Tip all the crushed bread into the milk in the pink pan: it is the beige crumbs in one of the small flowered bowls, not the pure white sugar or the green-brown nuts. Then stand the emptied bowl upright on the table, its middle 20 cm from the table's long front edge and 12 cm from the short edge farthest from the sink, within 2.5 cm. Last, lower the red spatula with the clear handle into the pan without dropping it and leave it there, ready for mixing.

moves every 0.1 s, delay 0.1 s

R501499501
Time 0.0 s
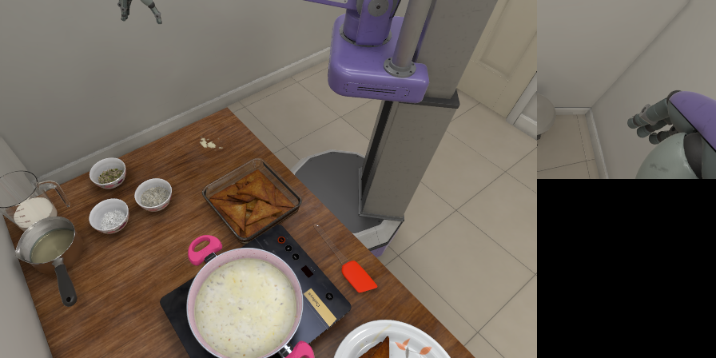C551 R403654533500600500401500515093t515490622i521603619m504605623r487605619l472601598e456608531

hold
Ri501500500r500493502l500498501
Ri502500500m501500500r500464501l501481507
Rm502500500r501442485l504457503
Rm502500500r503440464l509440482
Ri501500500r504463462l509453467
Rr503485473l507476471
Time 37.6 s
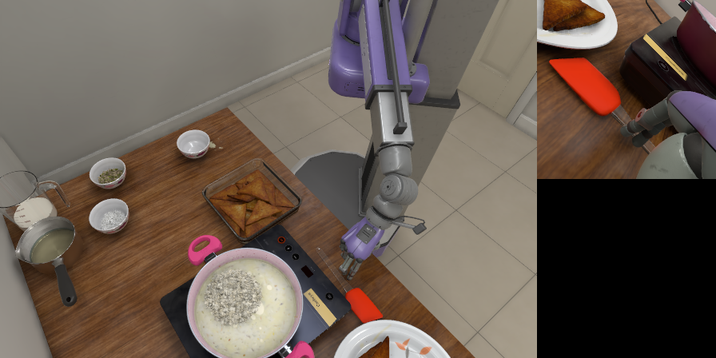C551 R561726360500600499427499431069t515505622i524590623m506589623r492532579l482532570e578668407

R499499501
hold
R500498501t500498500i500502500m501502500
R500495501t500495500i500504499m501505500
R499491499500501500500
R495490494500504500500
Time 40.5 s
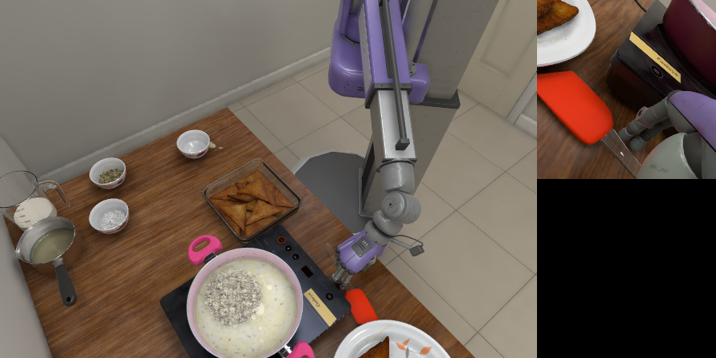C551 R556727352500600500416500446059t515509622i524584623m507583623r492532579l482532570e578669395

Rt500504500i500495500m500495500
Rt500504500i500495500m500495500
Rt500504500i500495500m500495500
Rt500505500i500495500m500495500
Ri500495500m500495500
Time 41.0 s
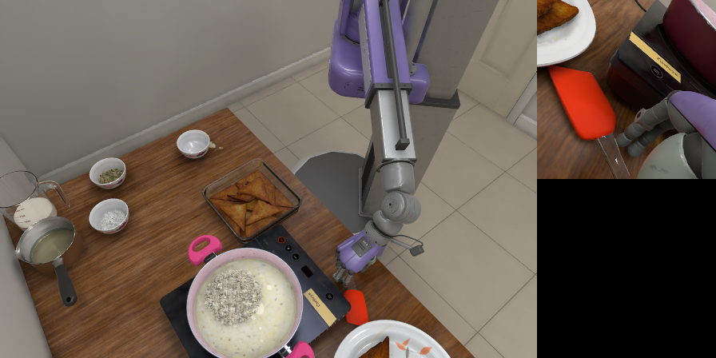C551 R556727352500600500416500446046t515514622i524576623m507575623r492532579l482532570e578669395

Rt500504500i500495500m500495500
Rt500504500i500495500m500495500
Rt500505500i500495500m500495500
Rt500506500m500495500
R499500501t500501500i500501500m500495500
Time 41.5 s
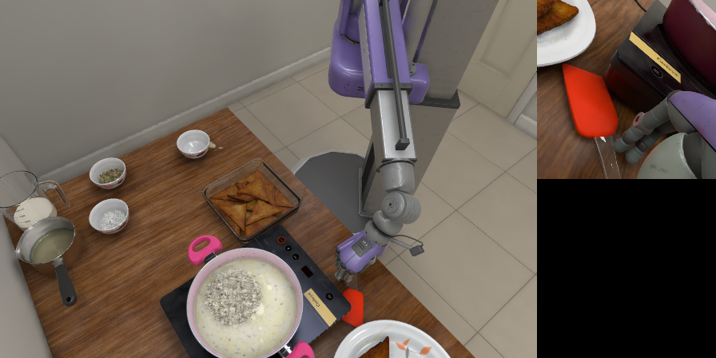C551 R556727352500600500416500446034t515519622i524569623m507567623r492532579l482532570e578669395

Ri500501500m500495500
Rm500495500
Rm500495500
Rm500495500
Rm500495500
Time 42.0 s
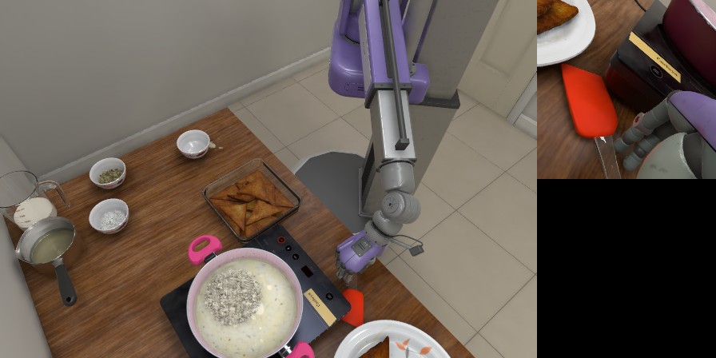C551 R556727352500600500416500446029t516520622i524569623m507559623r492532579l482532570e578669395

Rm500495500
Rt499503500i500498500m500499500
Rt500509498i500495499m500499498r500499498l500500499
Rt500510498i499494499m499499498r500499496l501499497
Rt500510498i499494499m499497499l501499496
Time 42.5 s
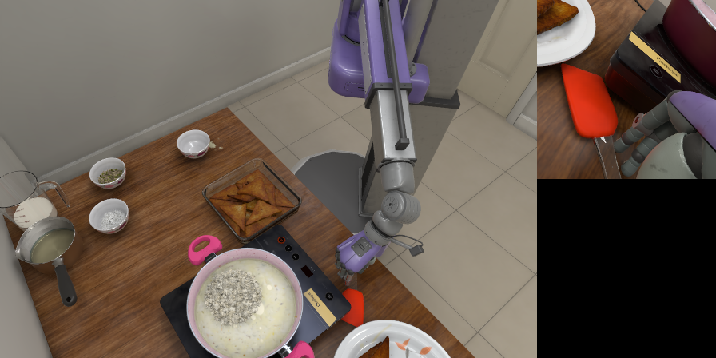C551 R556727352500600500416500446025t516521622i524568623m507554622r492531578l482532570e578669395

Rt499506499i500494499r500499496l501499496
Rr500499496
Rt499506499r500499496l501500498
Rr500499496
hold
hold
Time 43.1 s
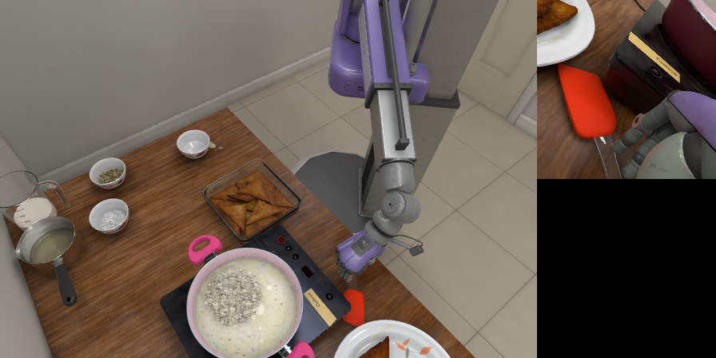C551 R556727352500600500416500446017t516526621i524566623m506551621r492530572l483531564e578669395

R499500504500498500500
R498500508500496500500
R497500512500492500500
R497500514500490500500t499504499i499494499m500498500r500500498
R495500516500487500500
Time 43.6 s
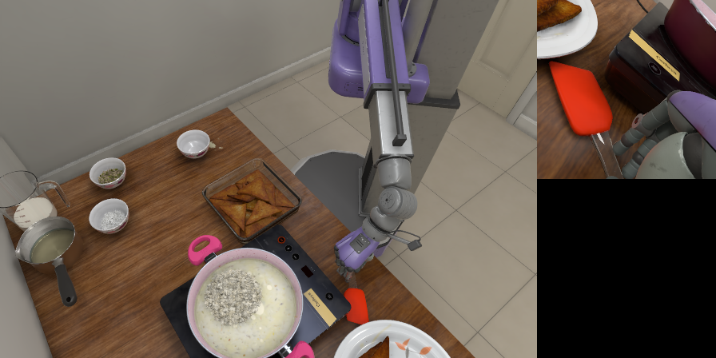C551 R555727355500600500419500441013t517530621i524565623m506551621r492529571l483531563e577669398

R494500516500485500500
R493500515500484500500t498504500m500498500
R493500513500484500500
R492500513500483500500
R493500513500483500500t496505499i500495500m500497499
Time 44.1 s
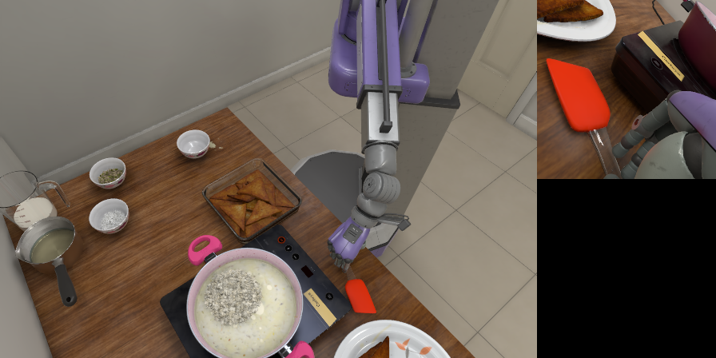C551 R553726361500600500436500423010t518531621i523563622m506549622r492530571l483531563e571668408

R492500514500483500500t497505498l501500500
R493500513500483500500t497506498i500494499r500500497l501500499
R492501513500483500500t498508498i499494499m500496498
R493501513500484500500t498509497i499494499r500500496l501500498
R493501512500486500500t498510496i499494498m500495497
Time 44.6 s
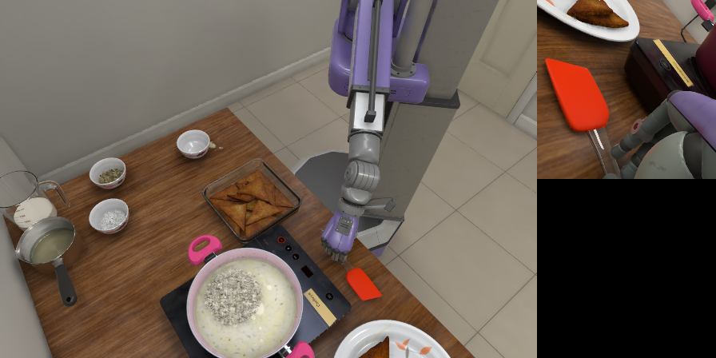C551 R550726366499600500459499409008t519532621i523561622m506549622r492529570l483531562e563668416

R495501510500489499500t497511496i499494498m499494497r500500496l501500498
R496501506500493499500
Rt497511496r499500496l500500498
hold
hold
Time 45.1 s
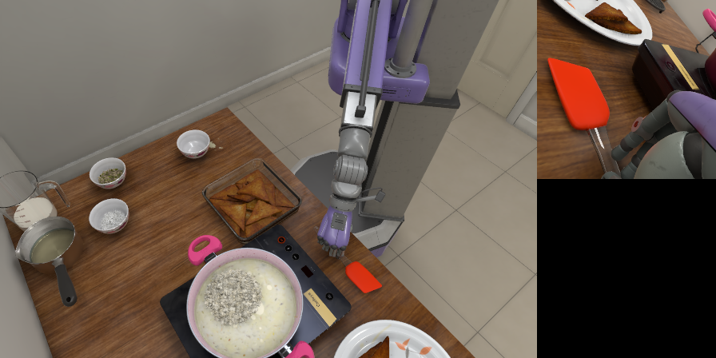C551 R548726369500600499471499404006t520532621i523560622m505548622r492529566l483531558e557668421

R499496501t496508498i500497500m500499499r500500499l500500501
R500490501t496494501i501510502m501516503r500500503l500500502
R502485498500503500500t496479502i501521502m501532503r499501511l500501507
R505484495500508500500t498472502i500526501m501538501l500501508
R509489492500513500500t499478500i500521499m500525498
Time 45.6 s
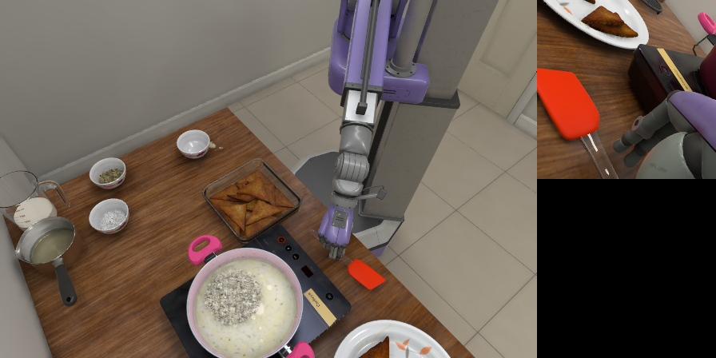C551 R549723369500600499469500405036t516521623i524574624m506571625r491529572l482531562e558665421

R511495489500516500500t499489499m500512498r500502504l500501506
R512500488500517500500l500501505
R512500488500517500500
R512499488500518501500
R511499488500518501500
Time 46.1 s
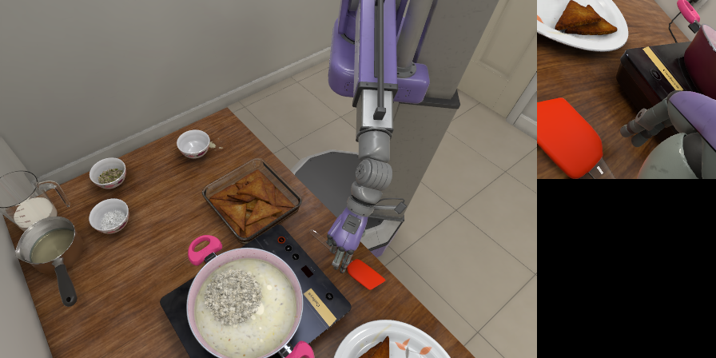C551 R554721363500600500445500416069t515505622i524590623m506589623r491532578l482532570e567664414

R512500488500518500500l500500501
R512500488500518500500
R512502488500518500500
R511504489500516500500
R507506492500511500500
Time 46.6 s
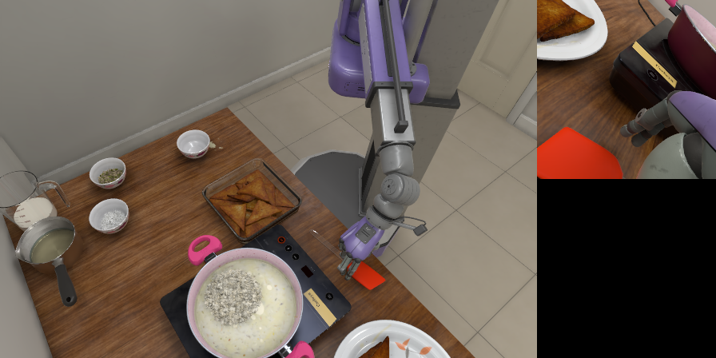C551 R559722357500600500423500436069t515505622i524590623m506589623r491532578l482532570e578664404

R504507496500506500500
R501505500
hold
hold
hold
R500499501500498499500
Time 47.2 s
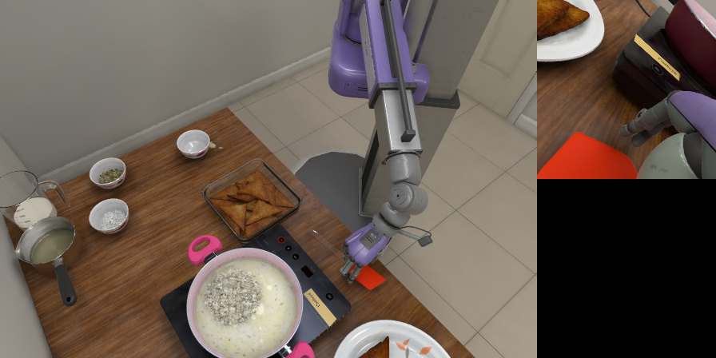C551 R561725356499600500418500443069t515505622i524590623m506589623r491532578l482532570e581667399

R500499503500496500500
R501499505500493500500
R501499507499492500500
R501499506499492500500
R501500506500493500500
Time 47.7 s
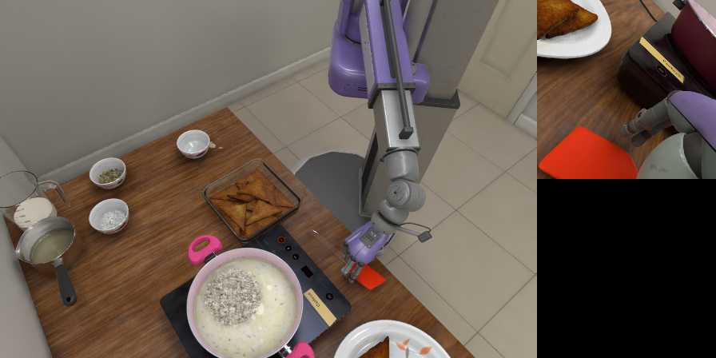C551 R562724357500600500423500436069t515505622i524590623m506589623r491532578l482532570e581667402

R501502504500495500500
R501504503500497499500
R500505502
R499505501
R499505501
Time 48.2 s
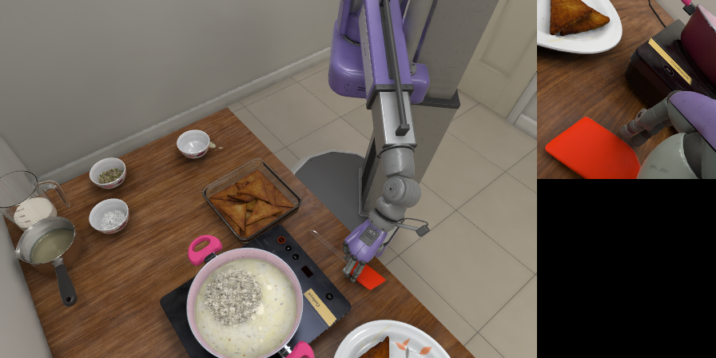C551 R562726358500600500428500431069t515505622i524590623m506589623r491532578l482532570e580668405

R500504501
R500499501
hold
Rm500500499
hold
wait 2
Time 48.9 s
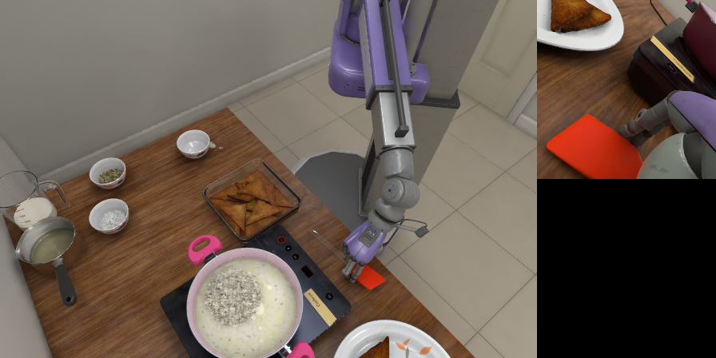C551 R562727358500600500428500431070t515505622i524590623m506590622r491532578l482532570e579669405

Rt501501500m500498501
Rt500505500i500497500m500495500
Ri500496500m500495500
Ri500495500m500495500
Rt500503500i500494500m500495500
Ri500494500m500495500
Rt500503500i500494500m500495500
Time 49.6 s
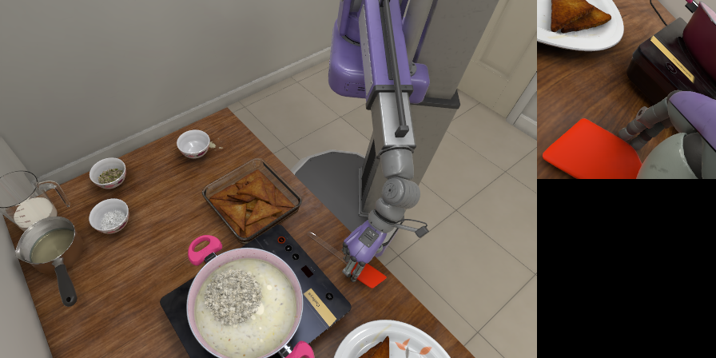C551 R562727358500600500428500431059t515509622i524584623m506584623r491532578l482532570e579669405

Rt500503500i500494500m500495500
Rt500504500i500494500m500495500
Rt500504500i500495500m500495500
Rt500501500i500501500m500499500
Rt501511499i499496500m500496499r500499498l501500500
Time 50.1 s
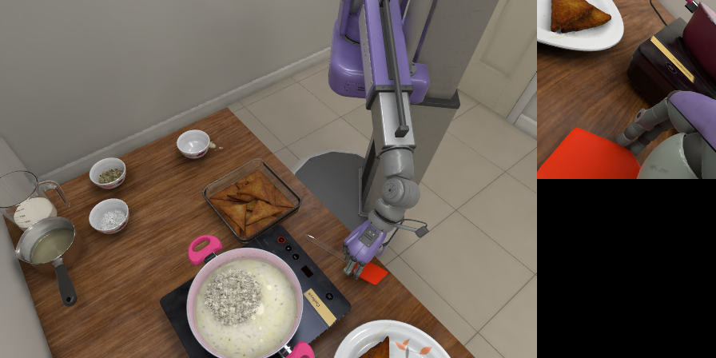C551 R562727358500600500428500431049t515512622i524576623m506577623r491532578l482532570e579669405

R499500501t502522496i499490499m500490498r500499496l501499497
R499501501t502532491i499484497m499485495l501499496
Rt502530492r500499496l502499496
R500500501i498485498m499485496r500499496l502500496
Rr500499496l501500496
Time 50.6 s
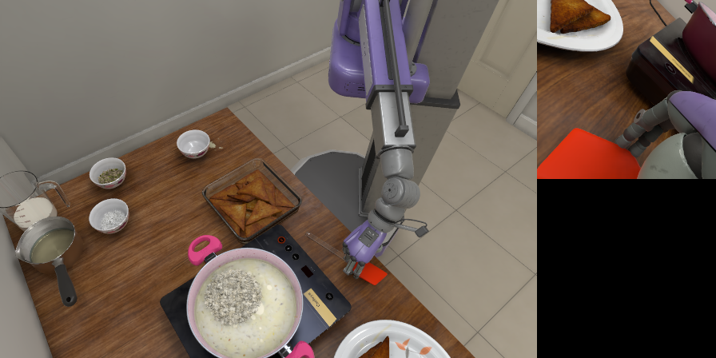C551 R562726358500600500428500431039t515520621i524573623m506574622r491531575l483531566e579668404

Rt502525493i498486498r500499496l501499496
Rt503526492i499485497m500486496r500499496l500499496
Rt503527492m500485496r500499496
Ri499485497r500499496l500500498
Rt503528491r500499496l500501498
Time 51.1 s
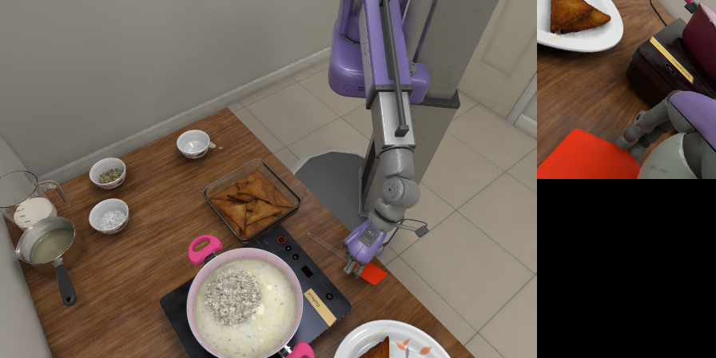C551 R562726358500600500428500431038t515520621i523572623m506574622r492529569l483530560e579668404

R500499501
Rr500500496
R500497502
R500494502
R499490501
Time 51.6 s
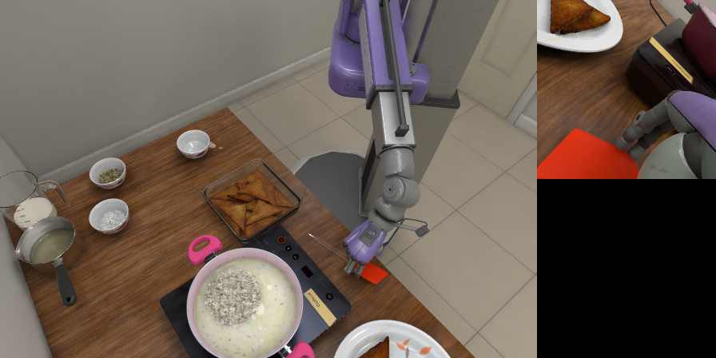C551 R562726358500600500428500431037t515519622i523571623m506572622r492528565l483531557e579668405

R499488501
R498488501
R498489501
R498492501
R499495501
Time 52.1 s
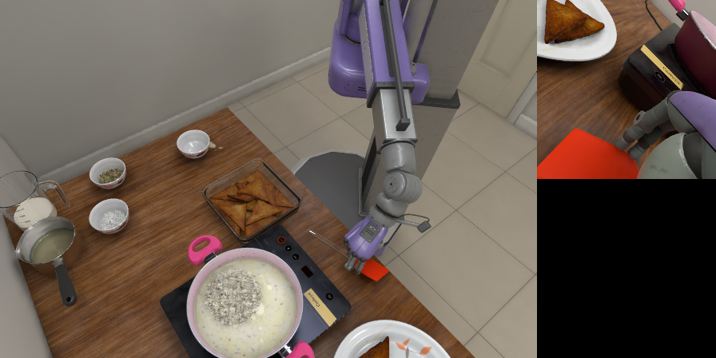C551 R562721358500600500428500431037t515519622i523571623m506572622r492528565l483531557e579664405

hold
hold
hold
R498486501
R497472500
R495457500t501529490i499488497m500488496r500501498l501500500
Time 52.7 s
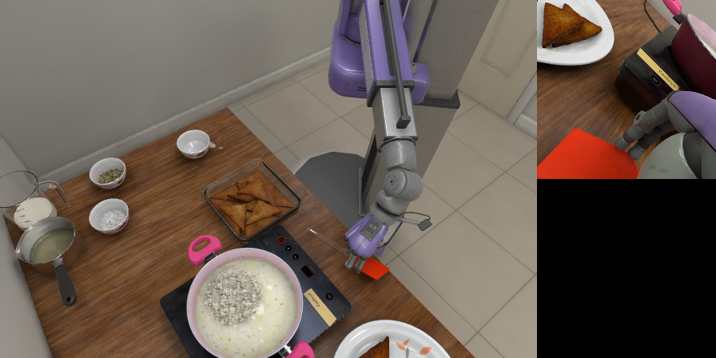C551 R561718358500600500428500431037t515519622i523571623m506572622r492528565l483531557e579662405

R494451499
R494447500
R493447499
R491448499501500501500
R485449497501500502500
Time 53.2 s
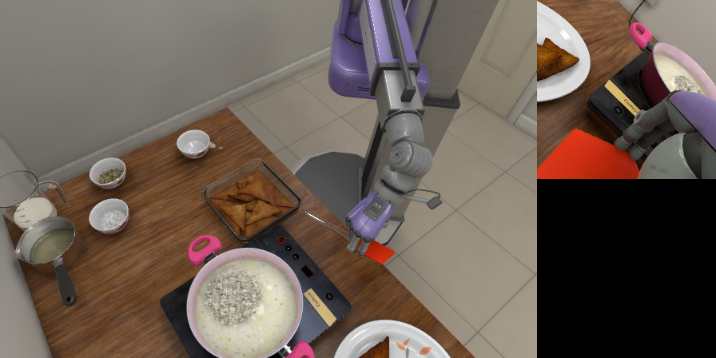C551 R559695358500600500428500431037t515519622i524570622m506572622r492529564l483531556e577644405

R476454494502500504500
R466461491504500505500
R457474488506500507500
R450484486507500509500
R447492485507500510500
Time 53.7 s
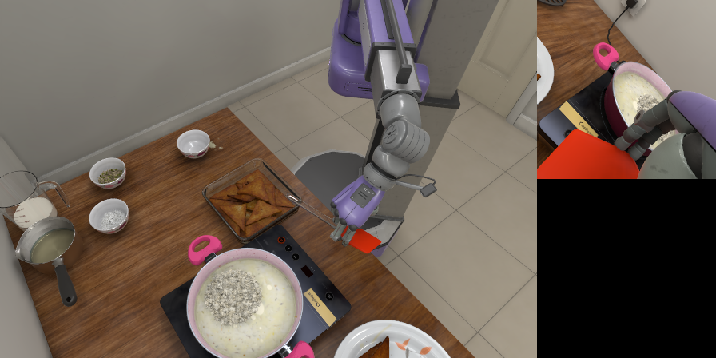C551 R544677354493600506428499431037t515519622i524570622m506572622r492529564l483531556e569627400

R446495485507501510500
R445497485507501510500
R445498485507501510500
R446498485507500510500
R445498485507500510500
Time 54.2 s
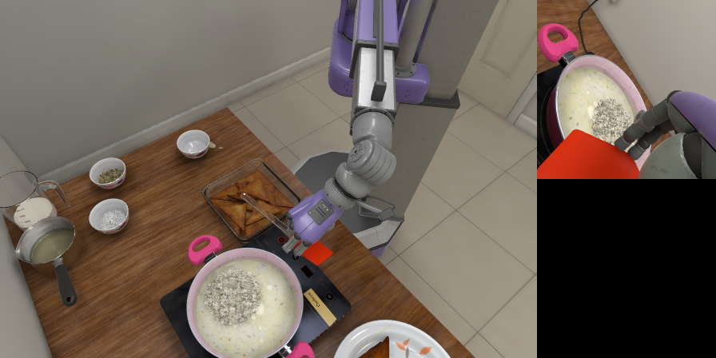C551 R518675347478596518427496431037t515519622i524570622m506572622r492529564l483531556e553627386

R446498485507500510500
R446499485507500510500
R446500485507500510500
R447502485507500510500
R453511487506500509500
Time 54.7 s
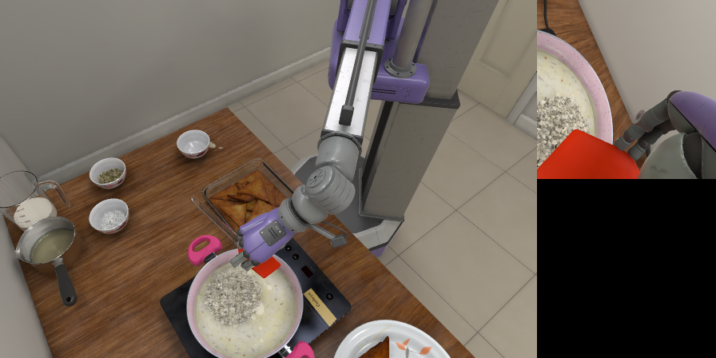C551 R492675340463588530428494431037t515519622i524570622m506572622r492529564l483531556e536629372

R461521489505500508500
R473531493503500506500
R485535497
R494532499
R499526501500500501500
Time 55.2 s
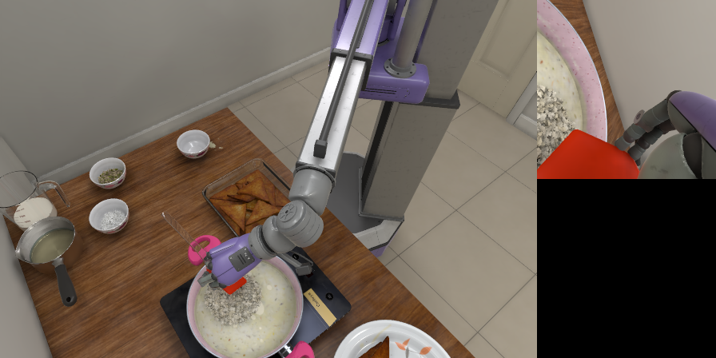C551 R477687336456582536429491430037t515519622i524570622m506572622r492529564l483531556e525642364

R500515501
R501506501500500500500
hold
hold
hold
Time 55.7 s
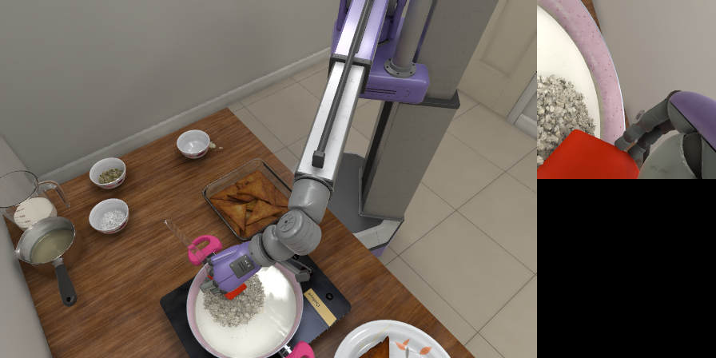C551 R477692336455582536429491430037t515519622i524570622m506572622r492529564l483531556e525648364

hold
hold
hold
R501498501
hold
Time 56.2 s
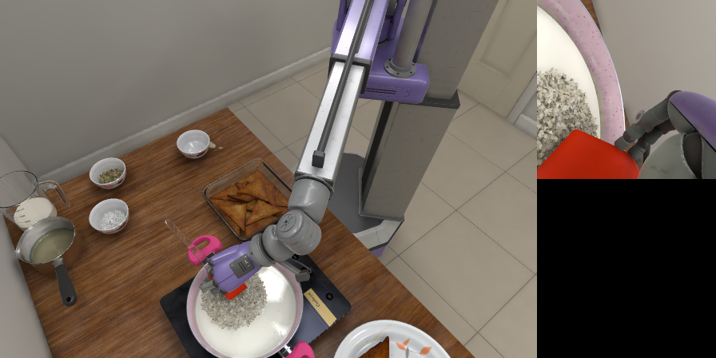C551 R477692336455582536429491430037t515519622i524570622m506572622r492529564l483531556e525648364

hold
hold
hold
R500503500
R499507500
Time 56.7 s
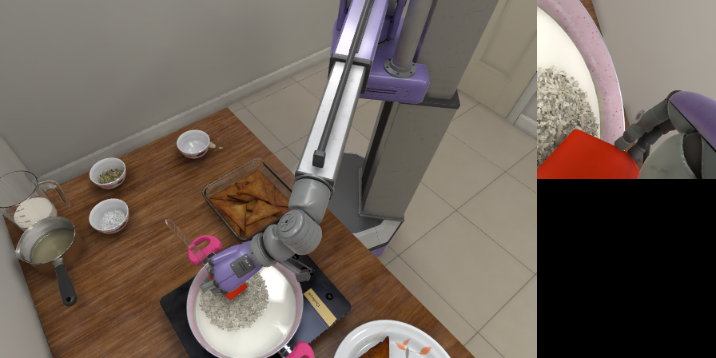C551 R477692336455582536429491430037t515519622i524570622m506572622r492529564l483531556e525648364

R499511500t503529489i499489498
R499512500
R500513500
R500512500
R500510501
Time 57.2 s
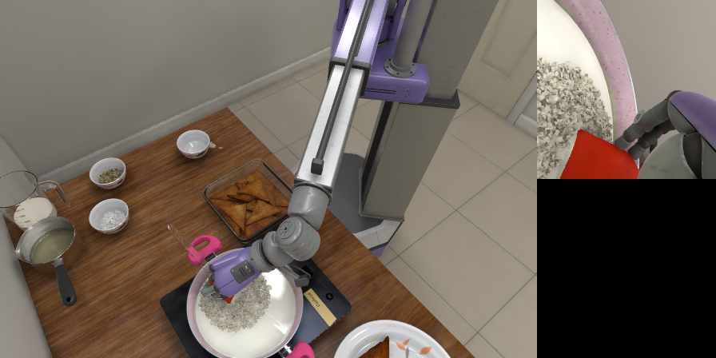C551 R477698335455582536429491430037t515520621i524571623m506572622r492529564l483531556e525652363

R500508501
R500507501
R500506501
R500504501
R500502501t503531490i498482497m500482495
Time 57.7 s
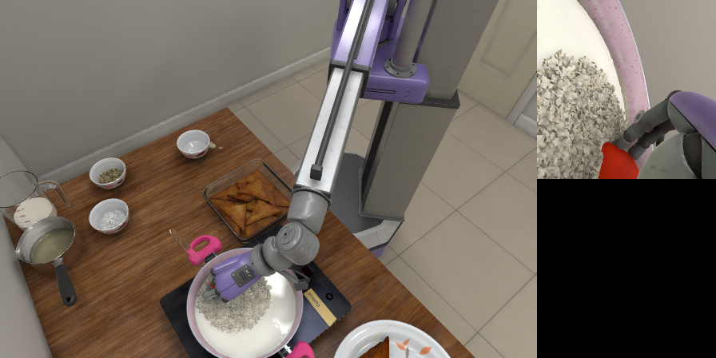C551 R477702335455582536429491430037t515520621i524571623m506572623r492529564l483531556e525656363

hold
R500500501
Rt503534489i498481496m499481494
hold
Rt503535488i498480495m499481493
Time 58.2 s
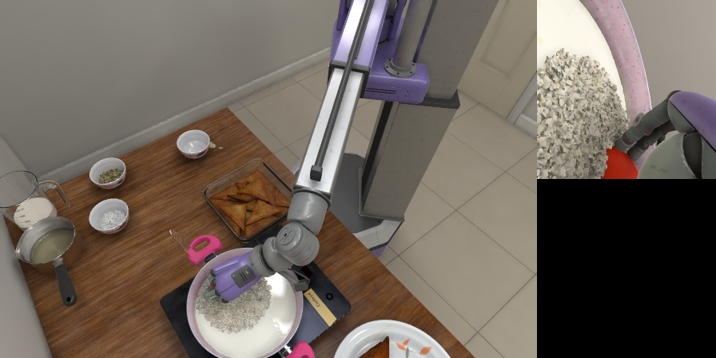C551 R477702335455582536429491430036t515519622i524569623m506571623r492529564l483531556e525657363

hold
hold
hold
hold
hold
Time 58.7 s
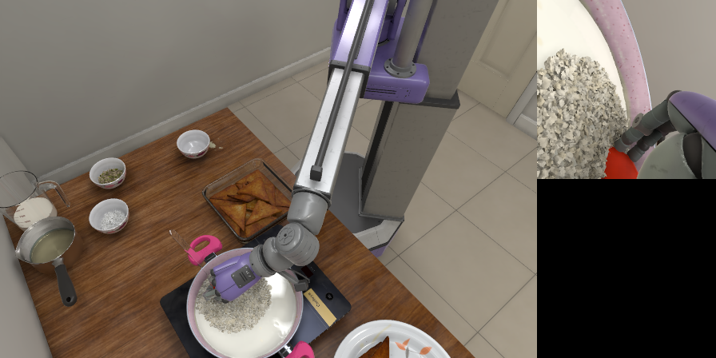C551 R477702335455582536429491430036t515519622i524569623m505570623r492529564l483531556e525657363

R500499501
hold
hold
Rt503537487i497481495m500481493
Rt503536488
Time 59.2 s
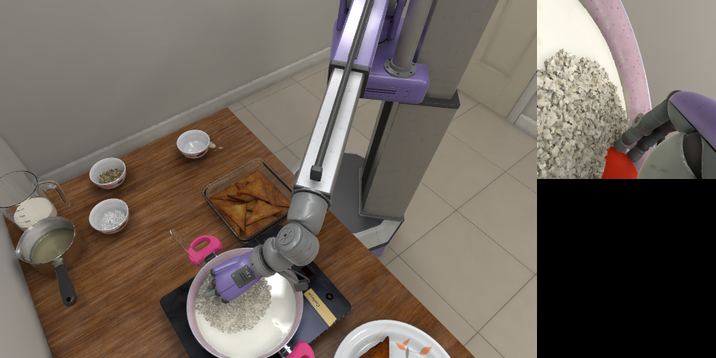C551 R477702335455582536429491430036t515518623i524568623m505570623r492529564l483531556e525657363

Rt502529492i498487498m500487496r500500501l500500502
Rt501512497i500503500m500502499r500500503l500500505
Rt500495500i500515500m500514500r499501510l500500510
Rt500489499i500516499m500515499r499501507l500500508
Rt499486500i500515499m500513499
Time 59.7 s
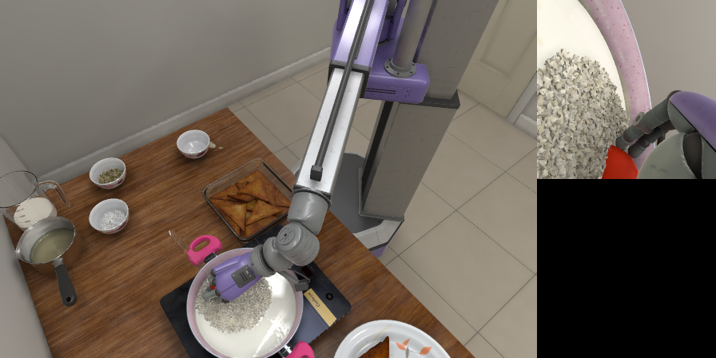C551 R477702335455582536429491430045t515518622i524577624m506578623r492529572l483531563e525657363

Rt500493499i500506499m500506499r500501503l500500502
Rt500499500m500502500r500501503l500501502
Rt500502500i500499500r500501503l500501502
R501493500m500499500r500501502l500501502
R503485498l500501504
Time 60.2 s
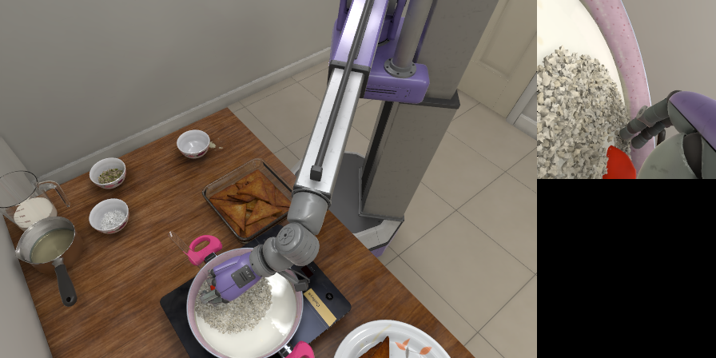C551 R477702335455582536429491430063t515509622i524586623m506587623r491531577l482532567e525657363

R506474497
R508467498
R510460504
R510456512
R510453522
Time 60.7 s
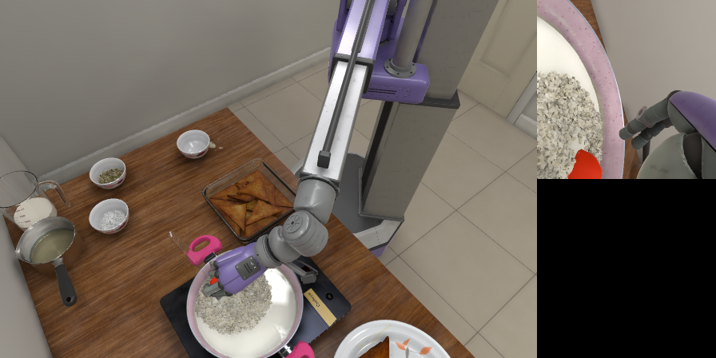C551 R480689335455582536429491430062t515509622i524586623m506586622r491532578l482532570e527647362

R509453529
R509454533
R509454533
R508459529
R507467524
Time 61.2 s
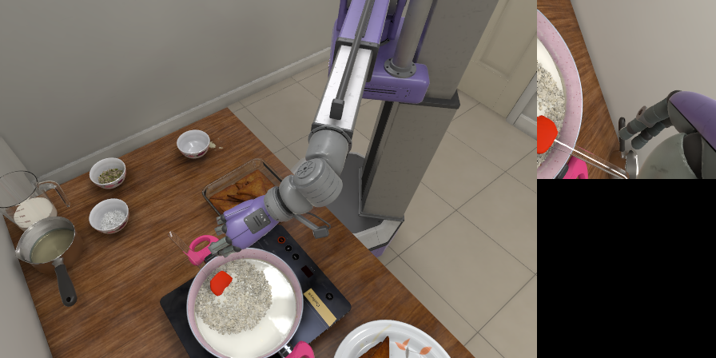C551 R485667348455582535429491430062t515509622i524586623m506586622r491532578l482532570e532628375

R504480515
hold
R500497502
hold
hold
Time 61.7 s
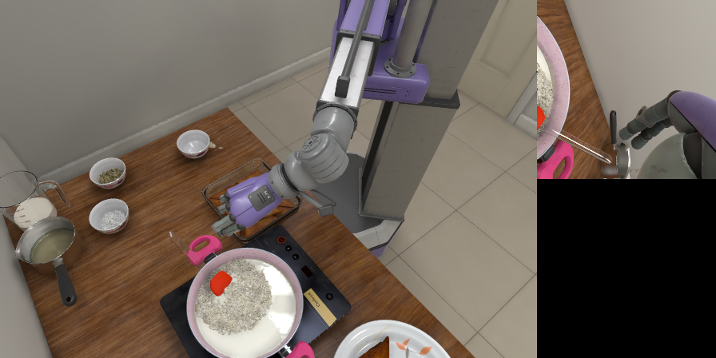C551 R486660353455582536429491430062t515509622i524586623m506586622r491532578l482532570e534620381

hold
hold
hold
hold
hold
